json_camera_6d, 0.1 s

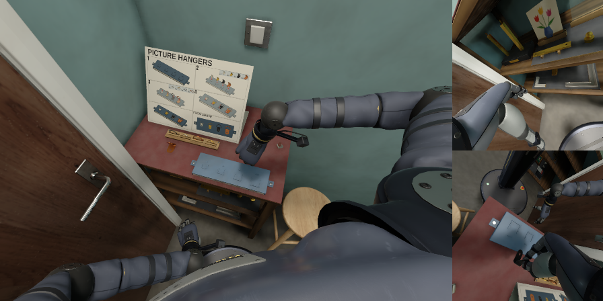R 88 11 687, 1 1 100, -49 87 0, 0, tips 13 43 124, 17 53 125, 6 45 63, -10 43 56, -22 42 51. L -130 365 828, 0 54 84, 37 78 -50, 96, tips 15 12 123, 21 -106 124, 4 -106 125, -13 -107 122, -28 -104 102. Base. Head -22 57. Camera 1535, 0 -54 -84
{"right": {"position": [0.088, 0.011, 0.687], "rotation": [0.870, 0.493, -0.014, -0.493, 0.870, 0.001], "gripper": 0.000, "thumb": [0.013, 0.043, 0.124], "index": [0.017, 0.053, 0.125], "middle": [0.006, 0.045, 0.063], "ring": [-0.010, 0.043, 0.056], "little": [-0.022, 0.042, 0.051]}, "left": {"position": [-0.130, 0.365, 0.828], "rotation": [0.930, -0.310, 0.198, 0.368, 0.783, -0.501], "gripper": 0.096, "thumb": [0.015, 0.012, 0.123], "index": [0.021, -0.106, 0.124], "middle": [0.004, -0.106, 0.125], "ring": [-0.013, -0.107, 0.122], "little": [-0.028, -0.104, 0.102]}, "base": [0.000, 0.000, 0.000], "head": [-0.375, 1.003]}

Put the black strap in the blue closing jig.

{"right": {"position": [0.061, 0.039, 0.691], "rotation": [0.920, 0.388, 0.057, -0.387, 0.922, -0.024], "gripper": 0.000, "thumb": [0.017, 0.054, 0.120], "index": [0.018, 0.042, 0.121], "middle": [0.006, 0.045, 0.063], "ring": [-0.010, 0.043, 0.056], "little": [-0.022, 0.042, 0.051]}, "left": {"position": [-0.130, 0.365, 0.828], "rotation": [0.930, -0.310, 0.197, 0.367, 0.783, -0.501], "gripper": 0.096, "thumb": [0.015, 0.012, 0.123], "index": [0.021, -0.106, 0.124], "middle": [0.004, -0.106, 0.125], "ring": [-0.013, -0.107, 0.122], "little": [-0.028, -0.104, 0.102]}, "base": [0.000, 0.000, 0.000], "head": [-0.374, 1.001]}
